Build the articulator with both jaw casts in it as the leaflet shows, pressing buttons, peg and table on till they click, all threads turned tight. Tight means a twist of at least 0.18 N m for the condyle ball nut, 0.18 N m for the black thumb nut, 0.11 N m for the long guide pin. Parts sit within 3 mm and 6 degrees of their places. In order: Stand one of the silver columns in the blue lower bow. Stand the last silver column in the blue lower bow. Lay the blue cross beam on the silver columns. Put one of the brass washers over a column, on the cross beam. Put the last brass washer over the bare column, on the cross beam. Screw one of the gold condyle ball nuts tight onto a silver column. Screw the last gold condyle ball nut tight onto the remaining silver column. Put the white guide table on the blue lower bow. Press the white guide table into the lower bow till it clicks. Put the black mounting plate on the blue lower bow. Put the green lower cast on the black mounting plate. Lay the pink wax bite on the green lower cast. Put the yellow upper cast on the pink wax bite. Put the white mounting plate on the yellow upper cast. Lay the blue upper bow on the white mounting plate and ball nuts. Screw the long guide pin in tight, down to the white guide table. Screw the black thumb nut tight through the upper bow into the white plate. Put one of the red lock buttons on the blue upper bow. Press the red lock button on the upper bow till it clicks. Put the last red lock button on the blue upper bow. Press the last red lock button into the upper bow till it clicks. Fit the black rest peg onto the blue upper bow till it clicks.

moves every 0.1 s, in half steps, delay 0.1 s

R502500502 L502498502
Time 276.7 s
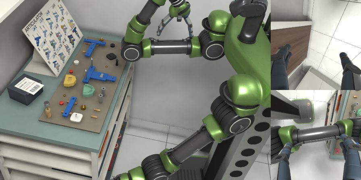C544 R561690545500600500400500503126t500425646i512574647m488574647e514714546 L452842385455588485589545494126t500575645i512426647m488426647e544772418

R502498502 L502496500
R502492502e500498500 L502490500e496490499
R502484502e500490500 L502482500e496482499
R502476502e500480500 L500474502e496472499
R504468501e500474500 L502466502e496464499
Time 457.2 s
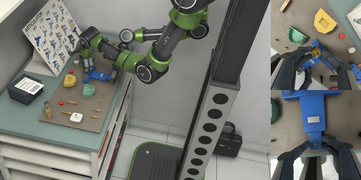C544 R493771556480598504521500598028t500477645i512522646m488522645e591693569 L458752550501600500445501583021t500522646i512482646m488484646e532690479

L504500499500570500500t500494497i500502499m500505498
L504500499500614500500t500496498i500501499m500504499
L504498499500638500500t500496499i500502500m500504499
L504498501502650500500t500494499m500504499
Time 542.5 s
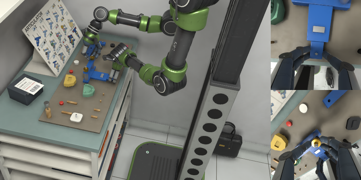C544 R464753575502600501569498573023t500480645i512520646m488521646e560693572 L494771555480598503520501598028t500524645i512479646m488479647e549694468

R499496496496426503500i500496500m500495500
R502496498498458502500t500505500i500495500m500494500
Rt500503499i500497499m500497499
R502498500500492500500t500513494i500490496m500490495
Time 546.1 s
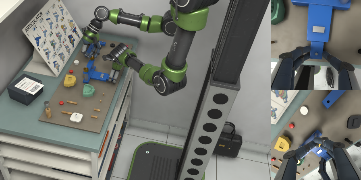C544 R462751575499600499578501563003t500491642i512503642m488519647e562693572 L494771555480598503520501598028t500524645i512479646m488479647e549694467

R505506497502512498500t500501500i500510504m500489497
R505506497502512498500m500490497 Li500515495
R505508497500518498500t500499500i500511504m500492498
R505508497500524498500
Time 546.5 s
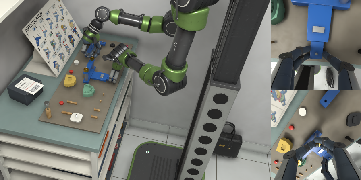C544 R462751575499600500582501557004t500490643i512505643m488518647e563693571 L494771555480598503520501598028t500524645i512479646m488479647e549694467

R505508497500528498500
R505508497500530500500t500499501i500506503
R507508494500532500500m500493498 Lt500480493i500517494m500517495
R507508496500532500500 Lt500478492i500519493m500519494
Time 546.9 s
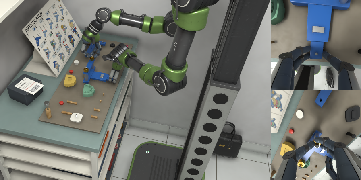C544 R462751575499600500590501544005t500489643i512505643m488518647e564693571 L494771555480598503520501598028t500524645i512479646m488479647e549694467

R507508496500532498500 Lt500475490i500521492m500521493
R505508497500532498500
R505508497500532498500
R505506497500530500500
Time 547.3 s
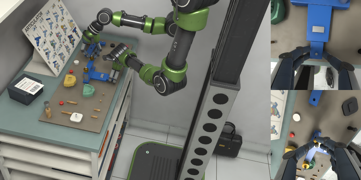C544 R463751575499600500596501528008t500489643i512509645m488517647e566693570 L494771555480598503520501598028t500524645i512479646m488479647e549694467

R504506497500522500500
Ri500501500
hold
hold
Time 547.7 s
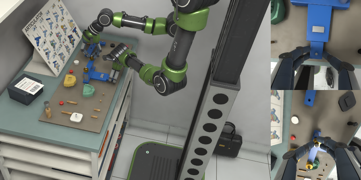C544 R463751575499600500599501517008t500489644i512510645m488517646e567694570 L494771555480598503520501598028t500524645i512479646m488479647e549694468

hold
R502498500500500500500
hold
Rm500494499
Rt500501500m500494499
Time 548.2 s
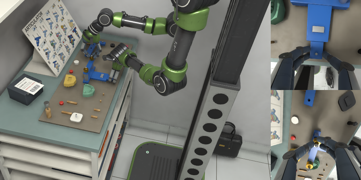C544 R463751575499600500599501517008t500488644i512511645m488516646e567694570 L493771555480598503520501598028t500524645i512479646m488479647e549694468

R502498500t500502500i500499500m500494499
Rt500503499i500498499m500494498
Rt500504498i500497499m500493498
Rt500505498i500497499
Rm500492498
Rt500503499i500499500m500494498
Rt500497500i500506501m500499499
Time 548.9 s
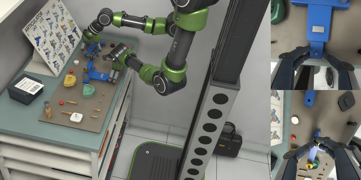C544 R463750575499600500599501517005t500489644i512508644m488515647e567694570 L493771555480598503520501598028t500524645i512479646m488479647e549694468

Rt500490502i500511502m500505500
Rt500488502i500513502m500507500
R502500498m500508500
Rm500504500
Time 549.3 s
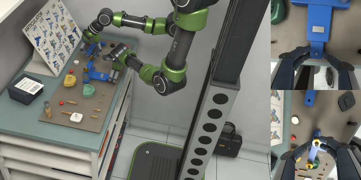C544 R463751575499600500599501517022t500480645i512518646m488519646e567694570 L493771555480598503520501598028t500524645i512479646m488479647e549694468

hold
Rt500500499i500500501m500499500
R502502498500476500500t500501500i500499500
R504508497502440498500i500499500
R504510497502406498500
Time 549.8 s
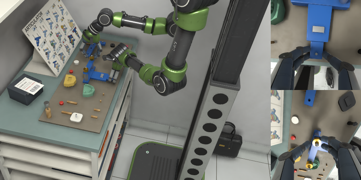C544 R463751575499600500598501519026t500478645i512521647m488521646e567694570 L493771555480598503520501598028t500524645i512479646m488479647e549694467

R504506497500384500500 Lt500478492i500518493m500518494
R501502496498376502500 Lt500483495i500515495m500514496
R501498496498372502500t500501500i500499500
R501498496498394502500t500505500i500494500m500496501 Lt500483494
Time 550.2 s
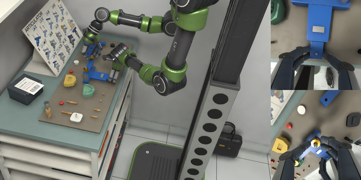C544 R463752575501600501574499568026t500478646i512521647m488521646e561693572 L493771555480598503520501598028t500524645i512479646m488479647e549694468

R500496498498428500500t500505500
R502498498498462500500t500501500i500495500m500495500
Rt500504499i500498499m500498499
R502498500500494500500t500514494i500491496m500491496
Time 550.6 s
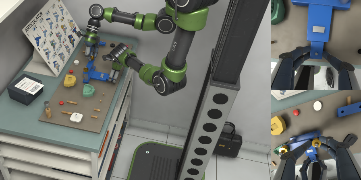C544 R463752574500600500535500594019t500481646i512517647m488518647e554691574 L493771555480598503520501598028t500524645i512479646m488479647e549694467

Rt500523489i500484493m500485493
Rt500526486i500480491m500482492
Rt500524488
Rt500518493i500487495m500485495
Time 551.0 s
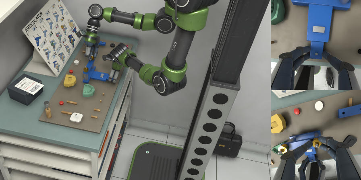C544 R463753574500600500532500595015t500484644i512515646m488517646e554691574 L493771555480598503520501598028t500524645i512479646m488479647e549694467

Rt500516494i500488496m500486495
Rt500517493i500488495
R502498500500506500500
R502498500500516500500
R502498500500524500500t500519492i500487495m500485494
R502496500500530500500t500520490i500486494m500483493
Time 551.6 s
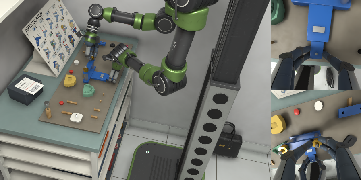C544 R463752574500600500535500594015t500483645i512514646m488517646e554691574 L493771555480598503521501598028t500524645i512479646m488479647e549694467

R502496500500532500500t500523489i500484493m500481492
R504498499500532500500t500523489i500484493m500480492
R505500497500532500500i500487494m500477490 Lt500481493m500516495
R505504497500532500500i500488495m500479492 Lt500479492i500517494m500518494
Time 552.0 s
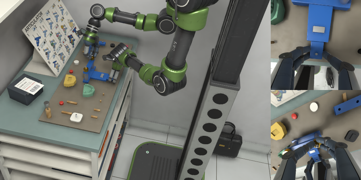C544 R463752575500600500550500587006t500490642i512508644m488518647e556692573 L493771555480598503521501598028t500524645i512479646m488479647e549694467

R505504497500532500500m500478491 Lt500476491i500519493m500520493
R505504497500532500500 Lt500475490i500520492m500521492
R505504497500532498500
R505504497500532498500i500494497
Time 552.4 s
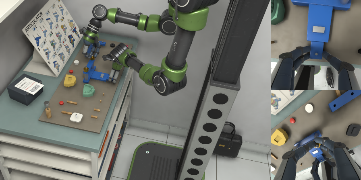C544 R463752575499600500564501577004t500490641i512504643m488519647e559692572 L494771555480598503521501598028t500524645i512479646m488479647e549694467

R505504495500532498500t500515493i500497498
R505506495500532500500t500514494i500499500m500478492
R505506497500530500500t500513495i500501500m500479492
R505506497500524500500t500512495i500502501m500481493
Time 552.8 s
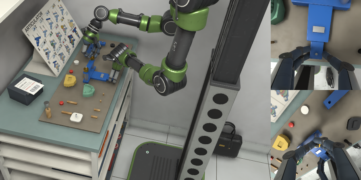C544 R463751575499600500576501565003t500491642i512502642m488519647e561693572 L494771555480598503521501598028t500524645i512479646m488479647e549694467

R505506497500518498500t500510496i500503501m500483494
R505506497500514498500t500508497i500505502m500485495 Lt500481494i500516495m500516495
R505506497500512498500t500506498i500506503m500486496 Lt500483494i500515495m500514495
R505508497502510500500t500502500i500510504m500491498
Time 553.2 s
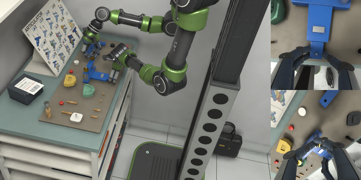C544 R462751575500600500583501556002t500491642i512502642m488518646e563693571 L494771555480598503521501598028t500524645i512479646m488479647e549694467

R505508497500514500500t500503499i500505502m500491498
R505508497500520500500
R504508499500528500500t500501499i500505502m500493498
R504508499500530500500t500500501i500506502m500494498
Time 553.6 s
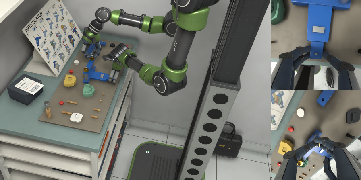C544 R463751575499600500587501550003t500490643i512504642m488517646e564693571 L494771555480598503520501598028t500524645i512479646m488479647e549694468

R504508499500532500500t500498501i500507503m500496499
R504508499500532500500
R504508499500532498500i500505503
R504510499500532498500i500506503m500496499
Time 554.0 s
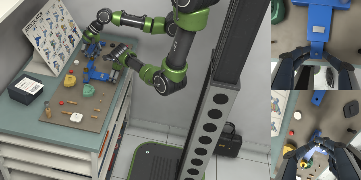C544 R463751575499600500594501535004t500490643i512505642m488516646e565693571 L494771555480598503520501598028t500524645i512479646m488479647e549694468

R504510499500526500500
hold
R504510499502508500500
hold
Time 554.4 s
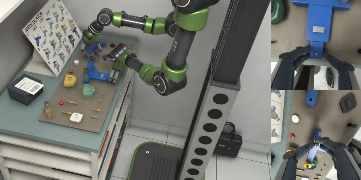C544 R463751575499600500598501521004t500489643i512505642m488517646e566693570 L494771555480598503520501598028t500524645i512479646m488479647e549694468

hold
hold
R500500500500500500500
hold
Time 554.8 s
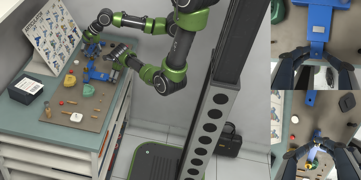C544 R463751575499600500598500520005t500489643i512505642m488517646e566693570 L494771555480598503520501598028t500524645i512479646m488479647e549694468

Rt500501500m500495499
Ri500503502
Rt500502500m500494499
R502498500t500502499i500502501m500493498
Rt500503499i500501501
Rm500493498
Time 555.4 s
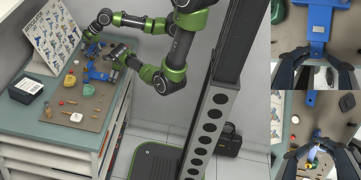C544 R463751575500600500598500520004t500490643i512507644m488516646e566694570 L493771555480598503520501598028t500524645i512479646m488479647e549694468

Rt500504498i500499500m500492497
Rt500505498m500491497
Rt500506497
Ri500499500m500490497
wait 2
Rt500505498i500501500m500491497
Rt500498500i500506501m500496498
Rt500491502i500513503m500503500
Rt500487502i500515503m500506500
Ri500514503m500506500
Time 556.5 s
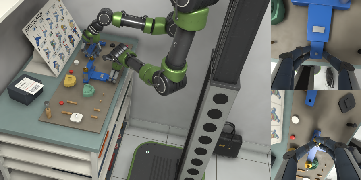C544 R463751575500600500598500520007t500488644i512509644m488516646e566693570 L493771555480598503520501598028t500524645i512479646m488479647e549694467

Ri500512502
Ri500504500
Ri500501500
R504500497500484500500t500502500i500497500m500499500
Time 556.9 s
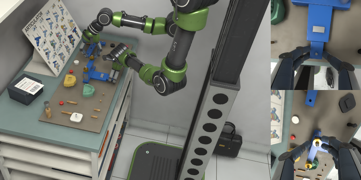C544 R463751575500600500598500520028t500477645i512523647m488522646e566693570 L493771555480598503520501598028t500524645i512479646m488479646e549694467

R505508497500448498500t500508498i500493499m500494499
R505512495500414498500t500502500i500498500m500498500
R503508495500390500500t500498500m500500501
R503504495500380502500t500496501
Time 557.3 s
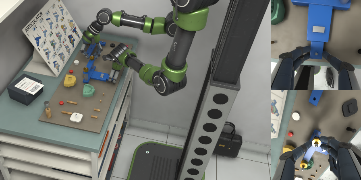C544 R463752575501600500592499540020t500482644i512519646m488519646e565693571 L493771555480598503520501598028t500524645i512479646m488479646e549694467

R502500498498378502500t500497501m500502500
R501498496498392502500t500504501i500495500m500494500
R502496498498424500500i500495500m500494500
R502498498498456500500t500506500i500495500
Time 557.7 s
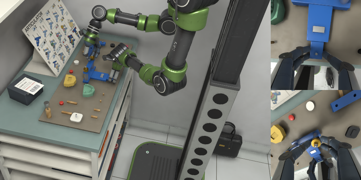C544 R464753574500600501550499587024t500478646i512520647m488520647e557692573 L493771555480598503520501598028t500524645i512479646m488479646e549694467

Rt500504498i500498499m500498499
R502498500500492500500t500514494i500490496m500491496
Rt500522489i500483493m500484493
Rt500524488i500481492m500482492
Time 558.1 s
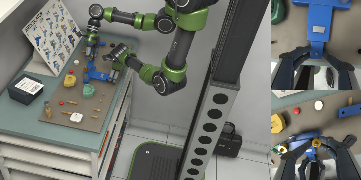C544 R464753574500600500532500595017t500482645i512517646m488516647e554691574 L493771555480598503520501598028t500524645i512479646m488479646e549694467

hold
Rt500524488i500480492m500481492
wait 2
R500496500500510500500
R500496500500520500500
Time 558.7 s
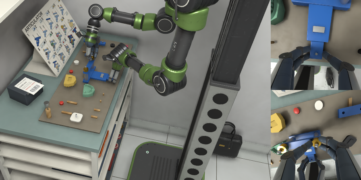C544 R464753574500600500532500595015t500483644i512515646m488515646e554691574 L493771555480598503520501598028t500524645i512479646m488479646e549694467

R500496500500528500500
R500496500500532502500
R500496500500532502500
R502496498500532502500
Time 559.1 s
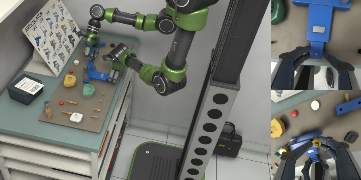C544 R463753574500600500544500590015t500483645i512515646m488516646e556692573 L493771555480598503521501598028t500524645i512479646m488479646e549694467

R502496498498526500500
R504498497498520500500t500523489i500483492m500478490
R504498497500514500500
R507502496500512498500t500517493i500488495m500474488 Lt500481493i500516494m500516495
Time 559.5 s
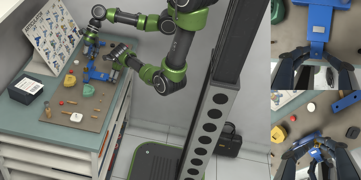C544 R463752575499600500556501583006t500490642i512508644m488518647e558692573 L494771555480598503521501598028t500524645i512479646m488479646e549694467

R507504494500512498500m500472487
R507504494500512498500 Lt500483494i500515495m500514496
R507506494500518498500
R507506494500522498500t500513495i500494497m500478491 Lt500480493i500517494m500517495
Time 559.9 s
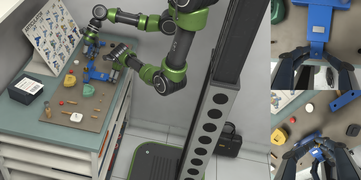C544 R463751575499600500562501579005t500489642i512507644m488517647e559692573 L494771555480598503521501598028t500524645i512479646m488479647e549694467

R507506494500528498500t500511496i500497498m500480492 Lt500478491i500519493m500519494
R507506494500530498500t500509497i500499499m500482492 Lt500475490i500521492m500521493
R507506494502532498500t500506498i500501500m500483493
R505506495500532498500t500505499i500504502m500484494
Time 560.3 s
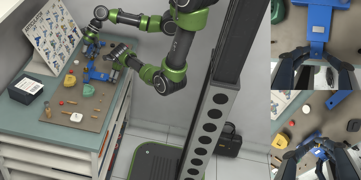C544 R463751575499600500572501569005t500490643i512505643m488518647e561693572 L494771555480598503520501598028t500524645i512479646m488479647e549694467

R505508497500526498500t500504499
R505508497500520498500t500501500i500507503m500486495
R507508496500514498500i500505502m500492499
R507510494500512500500t500502499i500504501
